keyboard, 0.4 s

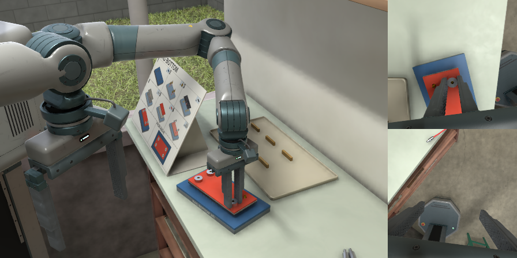R -190 457 532, 0 100 0, -57 0 -83, 128. L 66 751 908, 0 100 0, -85 0 -53, 23. Camera 809, -3 50 87, 100 5 0

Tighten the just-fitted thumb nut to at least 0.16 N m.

L> e47 x22
